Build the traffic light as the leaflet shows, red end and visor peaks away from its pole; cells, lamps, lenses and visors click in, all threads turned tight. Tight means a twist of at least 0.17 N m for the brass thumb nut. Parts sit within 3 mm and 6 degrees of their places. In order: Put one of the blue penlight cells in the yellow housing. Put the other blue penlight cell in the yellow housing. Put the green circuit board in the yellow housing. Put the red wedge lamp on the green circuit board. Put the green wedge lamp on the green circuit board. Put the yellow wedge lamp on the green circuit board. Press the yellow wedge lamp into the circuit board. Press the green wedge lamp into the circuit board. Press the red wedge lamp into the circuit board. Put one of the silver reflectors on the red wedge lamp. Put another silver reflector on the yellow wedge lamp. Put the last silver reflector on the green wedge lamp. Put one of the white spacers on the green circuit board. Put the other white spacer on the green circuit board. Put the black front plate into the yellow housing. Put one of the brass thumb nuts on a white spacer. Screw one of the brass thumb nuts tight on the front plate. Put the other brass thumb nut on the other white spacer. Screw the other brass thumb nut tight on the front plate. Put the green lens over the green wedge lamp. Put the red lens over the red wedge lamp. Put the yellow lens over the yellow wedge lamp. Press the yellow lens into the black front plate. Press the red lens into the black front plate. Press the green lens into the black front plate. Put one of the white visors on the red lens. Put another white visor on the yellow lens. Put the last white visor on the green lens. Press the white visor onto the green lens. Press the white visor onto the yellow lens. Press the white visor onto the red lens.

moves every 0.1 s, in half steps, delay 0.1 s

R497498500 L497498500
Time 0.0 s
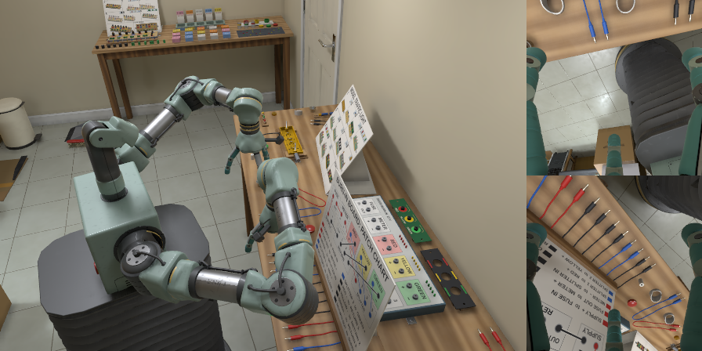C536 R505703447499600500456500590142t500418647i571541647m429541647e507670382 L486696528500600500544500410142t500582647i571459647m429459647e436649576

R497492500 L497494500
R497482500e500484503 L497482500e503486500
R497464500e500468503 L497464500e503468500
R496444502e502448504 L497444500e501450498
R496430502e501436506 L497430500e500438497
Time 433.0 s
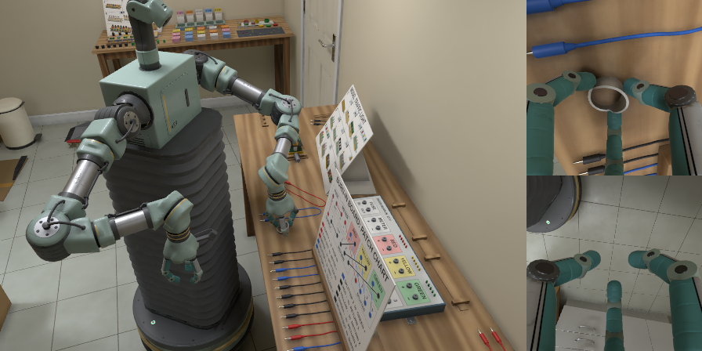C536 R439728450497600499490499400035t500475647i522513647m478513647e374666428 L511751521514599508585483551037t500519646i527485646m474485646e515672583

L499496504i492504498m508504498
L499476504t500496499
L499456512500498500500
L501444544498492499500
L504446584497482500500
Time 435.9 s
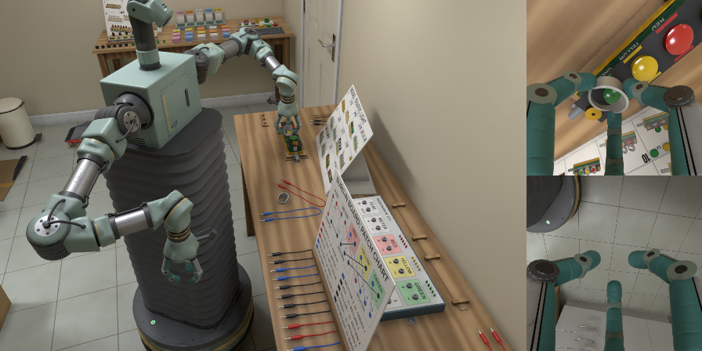C536 R439728450497600499490498400035t500475647i522513647m478513647e374666428 L521728654500599515505485599036t500519646i526485646m474486647e478645695

L508482627504474498500
L506484600501478498500
L502488562
Lm509503497
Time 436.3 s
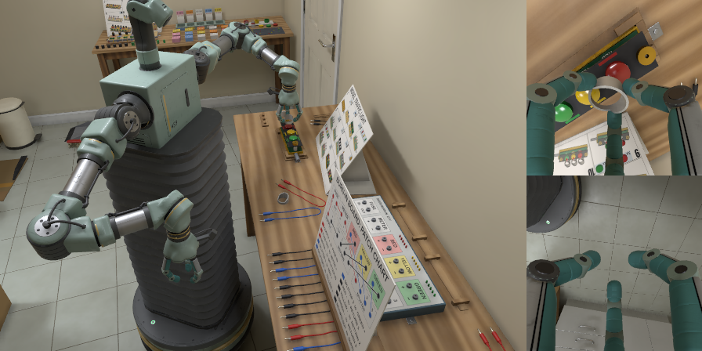C536 R439728450497600499490498400035t500475647i522513647m478513647e374666428 L522726674498599517490483598036t500519646i526485646m474485647e468640699

L499496512
hold
hold
hold
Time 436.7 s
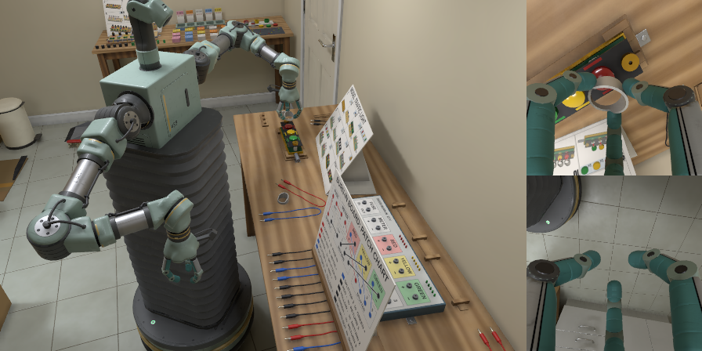C536 R439728450497600499490498400035t500475647i522513647m478513647e374666428 L523725679498599517487483598036t500519646i526485646m474485646e467640700

hold
hold
L497498498
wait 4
L496512499497498500500
L496528499494498501500
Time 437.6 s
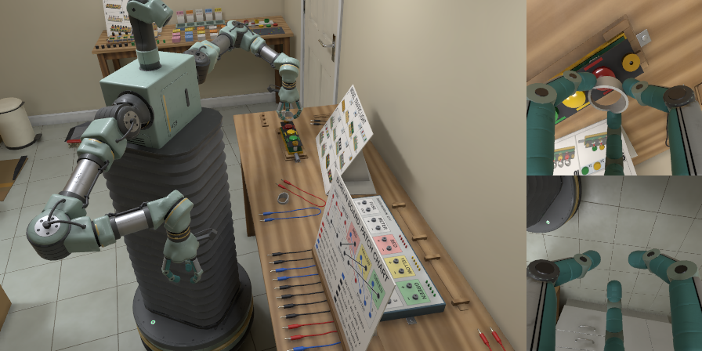C536 R439728450497600499490498400035t500475647i522513647m478513647e374666428 L522726678498599517487483598036t500519646i526485646m474485646e467640700

L496538499
L496538499
L497534500497500500500
L498530499
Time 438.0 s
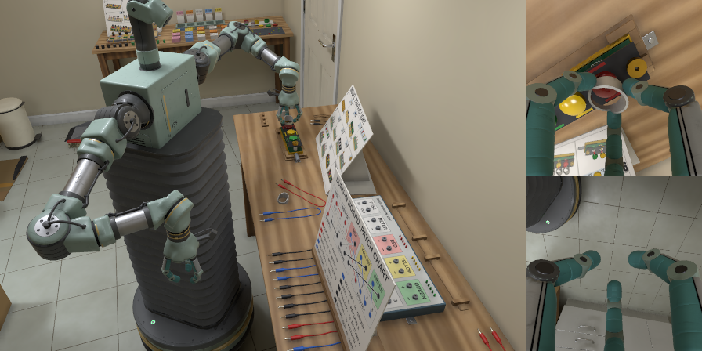C536 R439728450497600499490498400035t500475647i522513647m478513647e374666428 L522731678497599514486485598036t500519646i526485646m474485646e468640699

L498526499
L498524499t500497499i491503497
L497516500
hold
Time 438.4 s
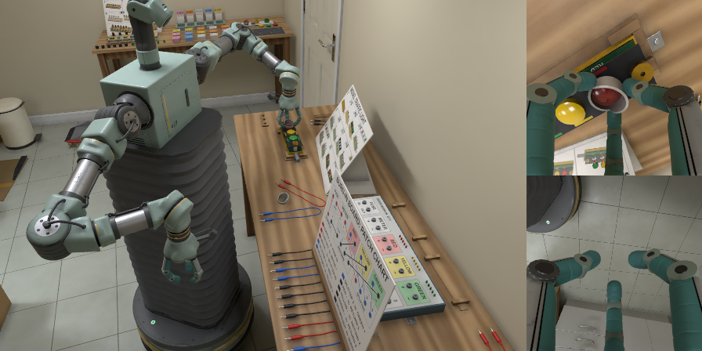C536 R439728450497600499490498400035t500475647i522513647m478513647e374666428 L522736678497599514486486598036t500519646i526485646m474485646e470641698

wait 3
Lt500500501i502499500m498499500
Lt500499500i502499499m498499499
Lt500498500
Lt500498501i502499500m498498500
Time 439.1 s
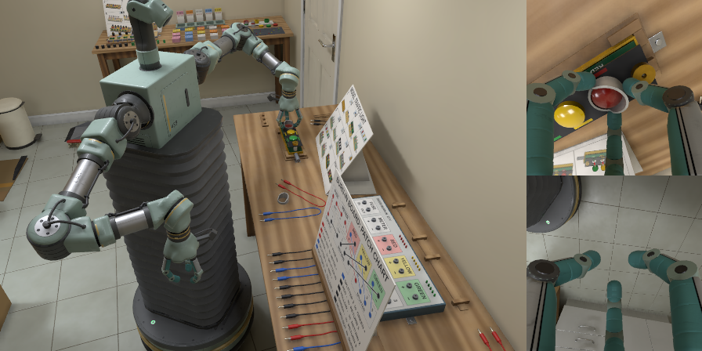C536 R439728450497600499490498400035t500475647i522513647m478513647e374666428 L522736678497599514486486598038t500519646i528485646m473485646e470642698

Li503498500m497497500
Lt500499500m497498500
Lt500501499i502499500m499499500
hold
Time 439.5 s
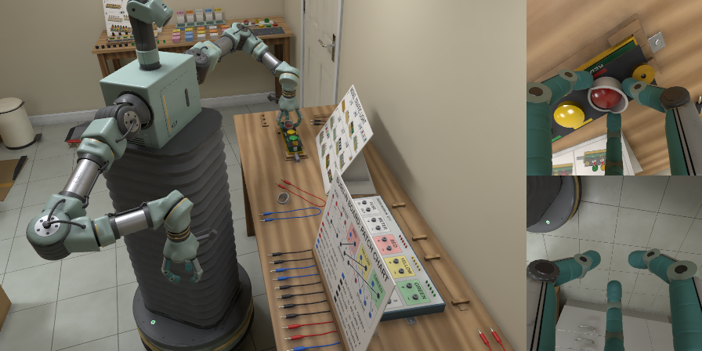C536 R439728450497600499490498400035t500475647i522513647m478513647e374666428 L522736678497599514486486598042t500518647i530483646m470482646e470642698

Lt500501499
Lt500502499
Lt500502500
Lt500502501
Lt500499501
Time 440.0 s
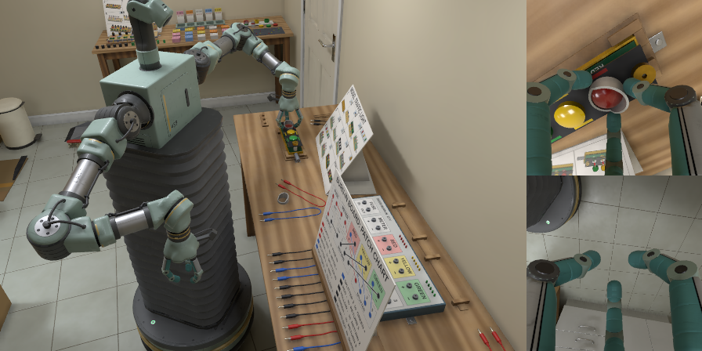C536 R439728450497600499490498400035t500475647i522513647m478513647e374666428 L522736678497599514486486598044t500520646i531483646m470482646e470642698

Lt500497500
L497496500t500512501i498501501m501501501
L498478499t500521500i500499501m499500501
L498456496t500523500
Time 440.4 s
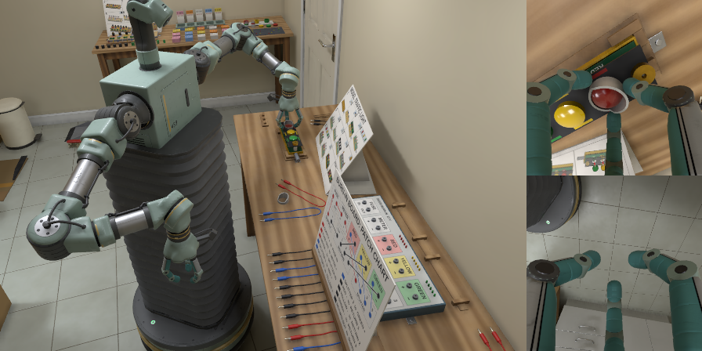C536 R439728450497600499490498400035t500475647i522513647m478513647e374666428 L522736678497599514486486598044t500520646i531483646m470482646e470642698

L498434483501504498500t500521500
L495424458498510499500t500503500
L490442421498518499500t500495501
L489468390500526500500t500493501
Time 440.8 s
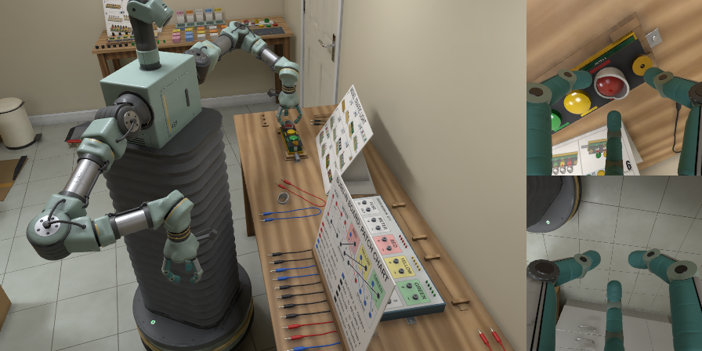C536 R439728450497600499490498400035t500475647i522513647m478513647e374666428 L522729676498599514488486598060t500543646i530482647m469482647e468640699

L486492368500532500500t500496500
L486504358500534500500
L485508355498534499500
L484510354498534499500e589536450
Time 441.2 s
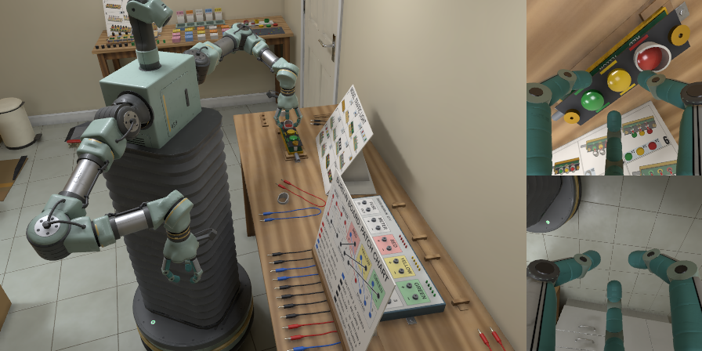C536 R439728450497600499490498400035t500475647i522513647m478513647e374666428 L521726658500599514502486599055t500536647i531482647m469482647e474642697

L484510354498536499500e596534438
L484508354500536500500
L485508355501536498500
L485508355501534498500
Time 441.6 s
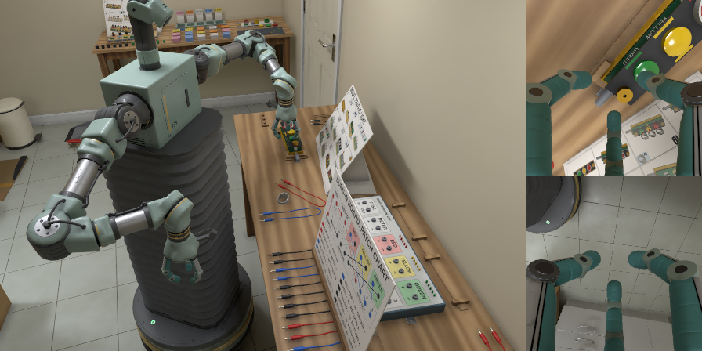C536 R439728450497600499490498400035t500475647i522513647m478513647e374666428 L519727636503599513520487597055t500536646i531482647m469482647e487648689

L485510355501534498500
L484510354500534500500e600536383
L484510354500536500500e596532372
L484508354500536500500
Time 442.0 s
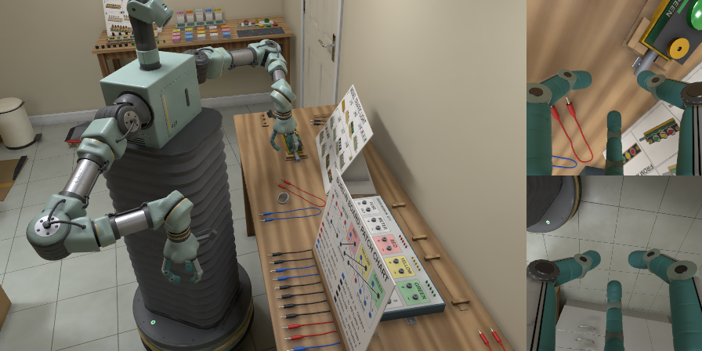C536 R439728450497600499490498400035t500475647i522513647m478513647e374666428 L517729614506599513537485592055t500536646i531482647m469482647e503654674

L484508357501536498500
L484508357501534498500
L484510357501534498500
L485510355501534498500
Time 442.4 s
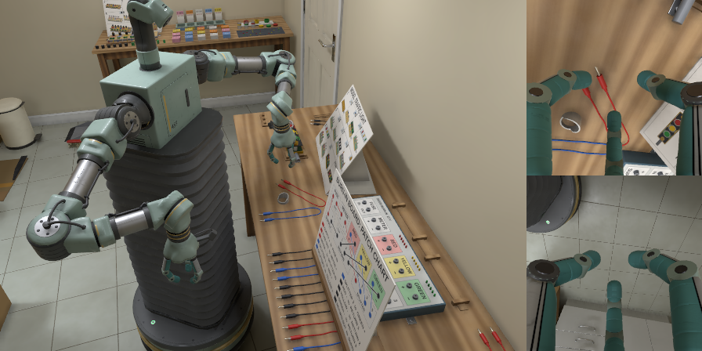C536 R439728450497600499490498400035t500475647i522513647m478513647e374666428 L515731592509599513554485583055t500536646i531482647m469482647e516658653

L486512358501534498500
L486516368501532498500
L488528400501524498500
L492536435501516498500
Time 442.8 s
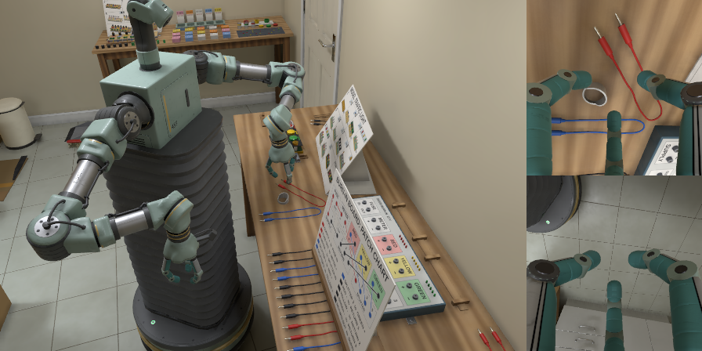C536 R439728450497600499490499400035t500475647i522513647m478513647e374666428 L513733570511599512567484572055t500536646i531482647m469482647e522662630

L493532470
L496520489
hold
hold
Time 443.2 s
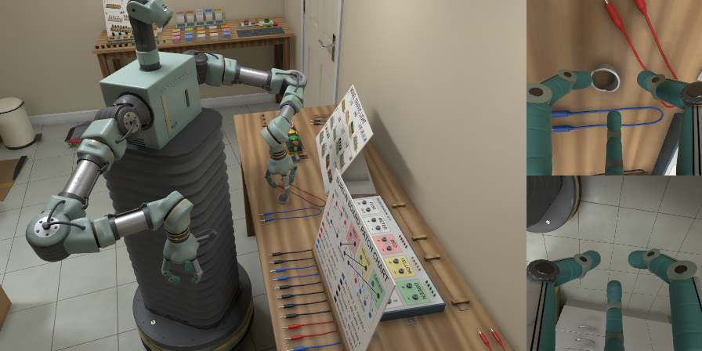C536 R439728450497600499490499400035t500475647i522513647m478513647e374666428 L512738562513598512572482567055t500536646i531482647m469482647e523665621

hold
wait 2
L500498503
L501498506
hold
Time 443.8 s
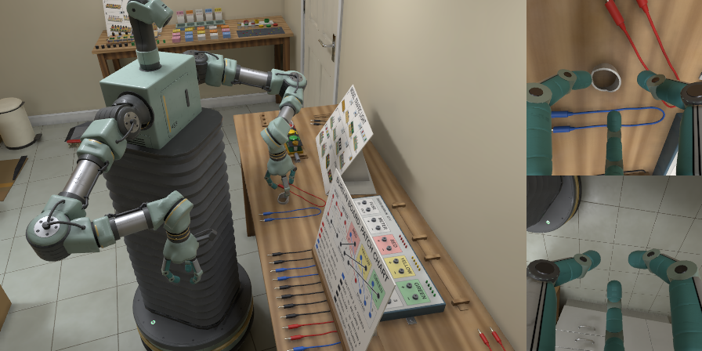C536 R439728450497600499490499400035t500475647i522513647m478513647e374666428 L512738561513598512572483567055t500536646i531482647m469482647e523665621

hold
hold
hold
L500512503500502500500
L500528503500504500500
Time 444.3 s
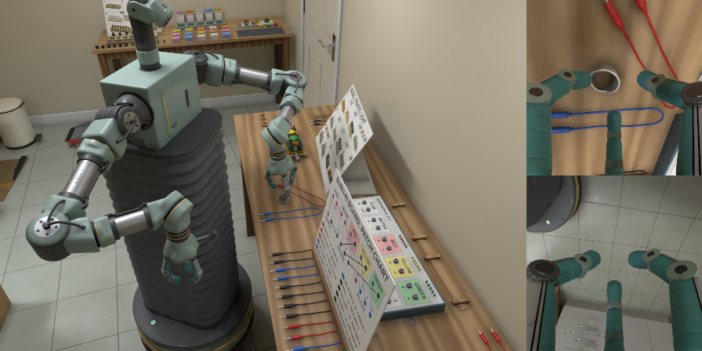C536 R439728450497600499490499400035t500475647i522513647m478513647e374666428 L513738562513598512572483567055t500536646i531482647m469482647e523665621

L502546504
L500554503500506500500e491528495
L500554503
L500546503
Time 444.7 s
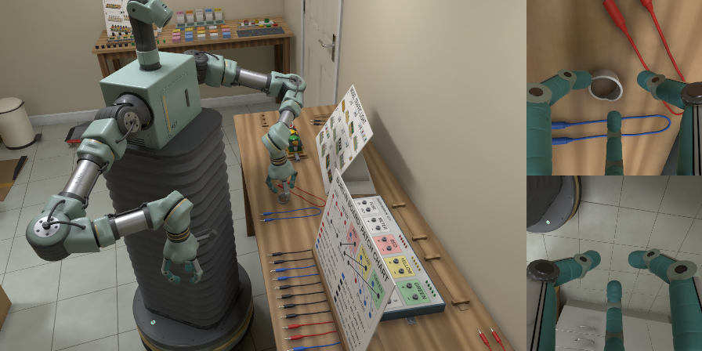C536 R439728450497600499490499400035t500475647i522513647m478513647e374666428 L513745562513598512574483565055t500536646i531482647m469482647e522669621

L500530503
hold
hold
L498500503
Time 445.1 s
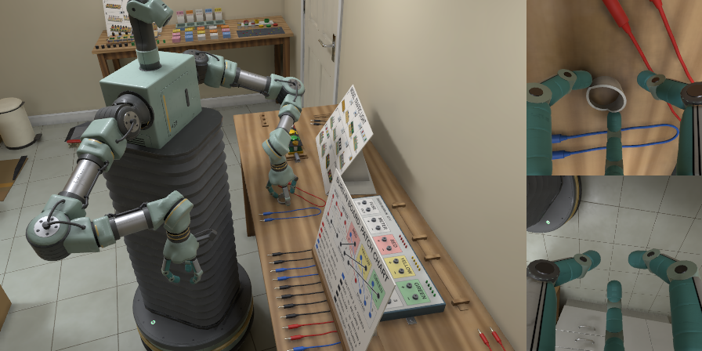C536 R439728450497600499490499400035t500475647i522513647m478513647e374666428 L513750562513598512574483565055t500536646i531482647m469482647e521672621

hold
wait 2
Lt500496500i496502500m504502500
Lt500495500i496503500m505503500
Li496503500
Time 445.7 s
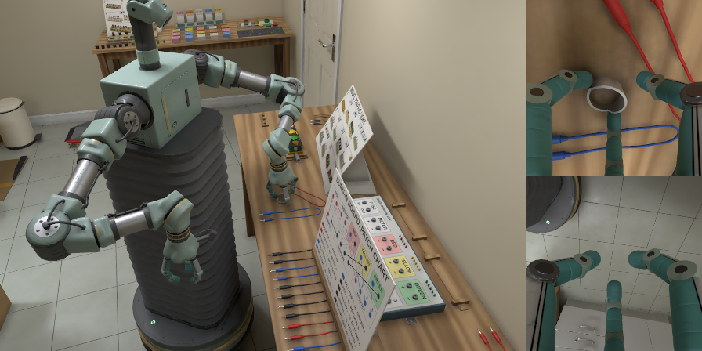C536 R439728450497600499490499400035t500475647i522513647m478513647e374666428 L513750562513598512574483565051t500534646i529483647m471483647e521672621

Lt500495500i496503500m505503500
Lt500495500i499500500m501500500
Lt500495500
Lt500495500
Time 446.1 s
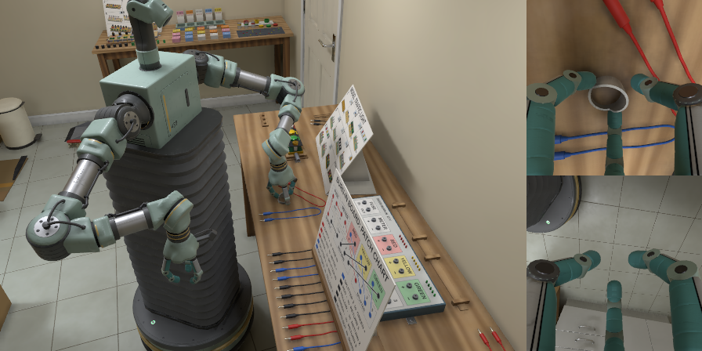C536 R439728450497600499490499400035t500475647i522513647m478513647e374666428 L513750562513598512574483565044t500528646i527485647m473485647e521672621

Lt500495500
Lt500495500
Lt500495500
Lt500495500
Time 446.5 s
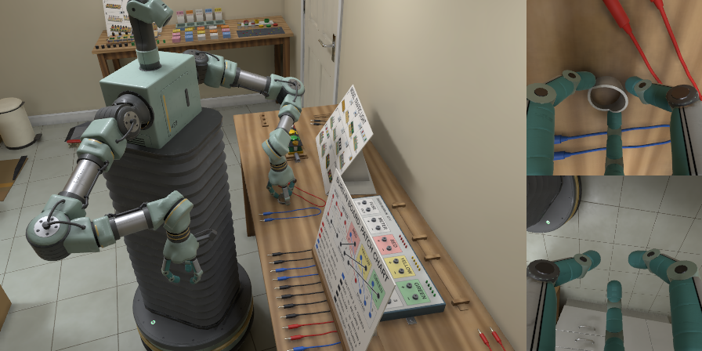C536 R439728450497600499490499400035t500475647i522513647m478513647e374666428 L513750562513598512574483565040t500521646i528485647m473485647e521672621

Lt500495500
Lt500495500
Lt500499499i495503498m505503498
Lt500496498i490506497m510506497
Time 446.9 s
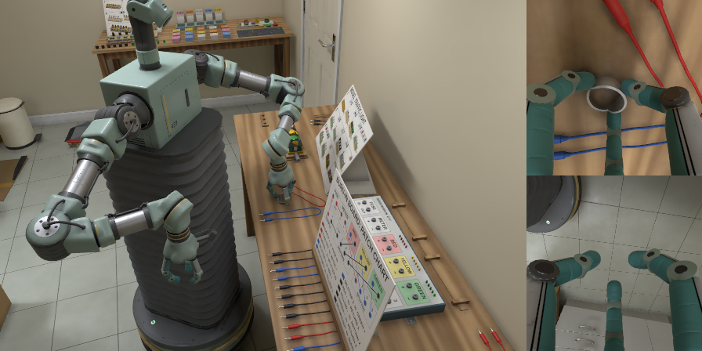C536 R439728450497600499490499400035t500475647i522513647m478513647e374666428 L513750562513598512574483565037t500517647i528484647m473484647e521672621

Lt500496497m510506496
Lm509505497
Li492504497m509504497
L499494502
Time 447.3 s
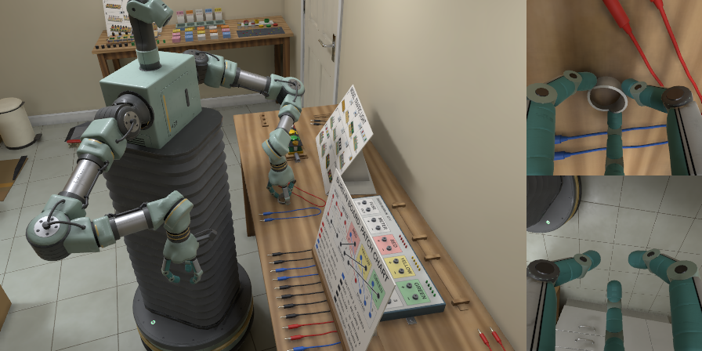C536 R439728450497600499490499400035t500475647i522513647m478513647e374666428 L513750562513598512574483565035t500517646i526486647m474486646e521672621

L499476502
L500456510500498500500
L504442541497488500500
L509440580497478500500
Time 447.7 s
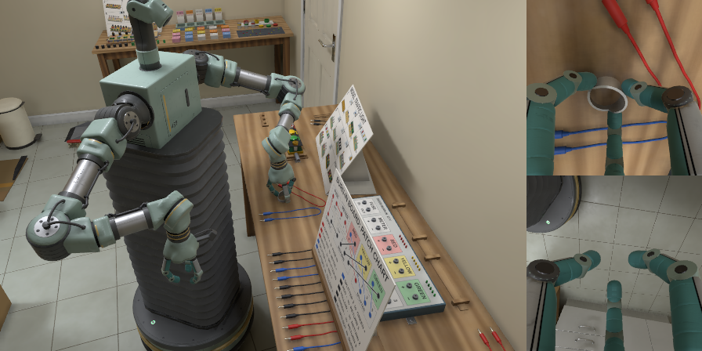C536 R439728450497600499490499400035t500475647i522513647m478513647e374666428 L513747562513598512574483565035t500517646i527486646m474486646e521670621

L512448615497468500500
L515454638499464502500
L515460648499460502500
L515464651499458502500
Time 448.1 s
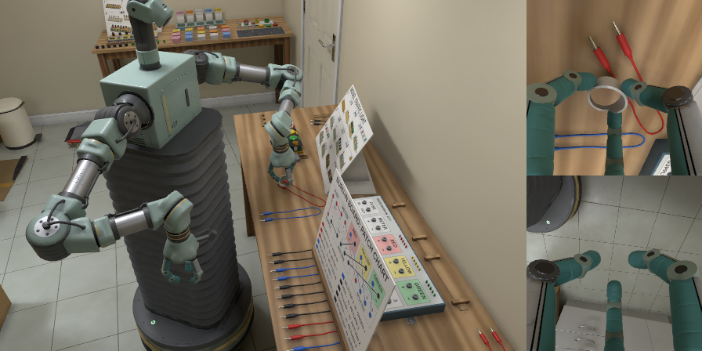C536 R439728450497600499490499400035t500475647i522513647m478513647e374666428 L515739578511599512563484576035t500517646i527486646m474486646e520665636

L514464652499458502500
L514466652499458502500e434454641
L516464653500458500500i491503497
L514464652500458500500
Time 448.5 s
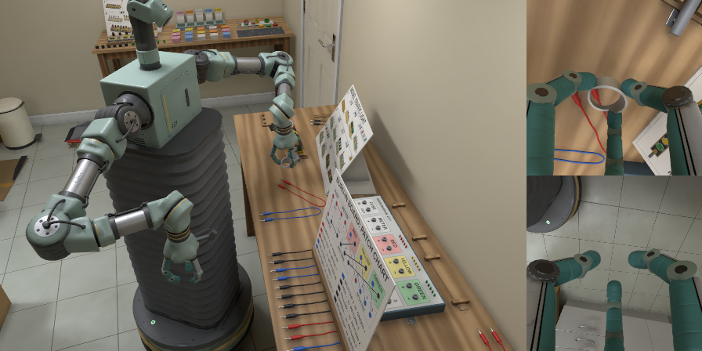C536 R439728450497600499490499400035t500475647i522513647m478513647e374666428 L517734601507599513545485588035t500517646i527486646m474486646e512660659

L514464652502458501500
L514466652502458501500
L517466652502460501500
L517466652503458500500
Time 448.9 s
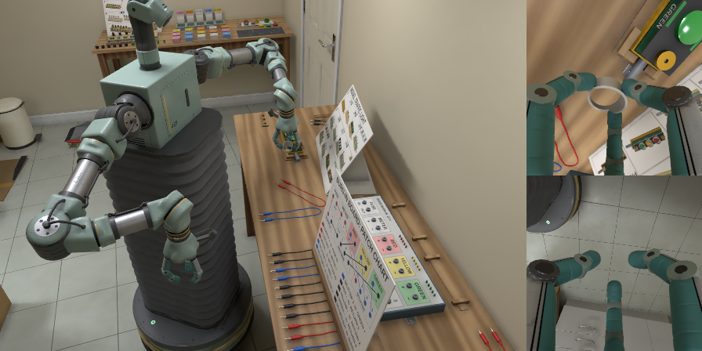C536 R439728450497600499490499400035t500475647i522513647m478513647e374666428 L520729624503599515525485596035t500517646i526485646m474486646e499652678

L515464651503458500500
L515464651503458500500
L514466649503460500500
L513472641503462500500
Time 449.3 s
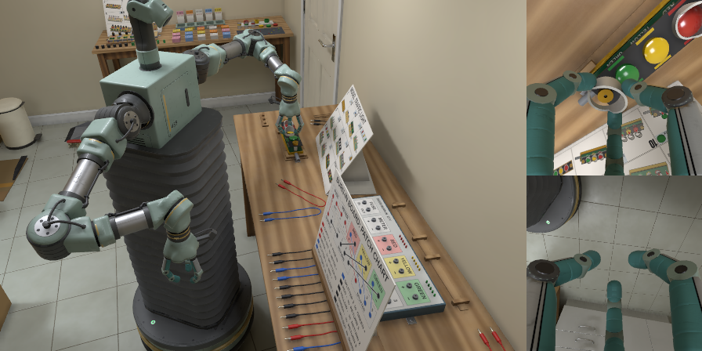C536 R439728450497600499490498400035t500475647i522513647m478513647e374666428 L522724647500599516504484599035t500517646i526485646m474486646e484646691

L509494613503470500500
L506514578501478498500
L503522542
hold
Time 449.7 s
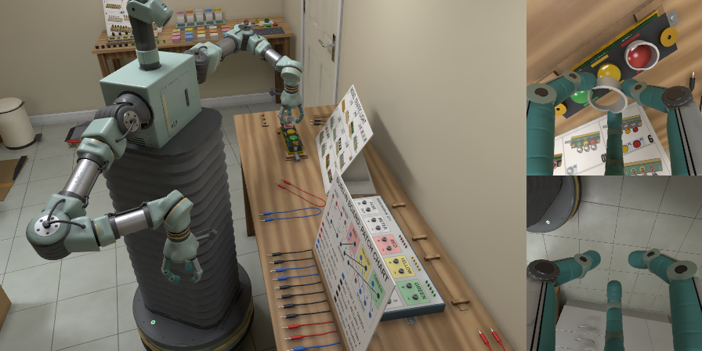C536 R439728450497600499490498400035t500475647i522513647m478513647e374666428 L524724664498599517488483598035t500517646i526485646m474486646e474642696

hold
hold
Lm509503497
hold
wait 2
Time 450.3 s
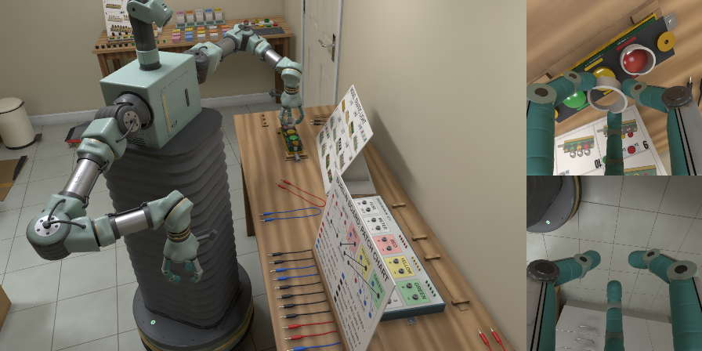C536 R439728450497600499490498400035t500475647i522513647m478513647e374666428 L524725665498599517487483598035t500517646i526485646m474485646e474642697

L498498499
L498498496
hold
hold
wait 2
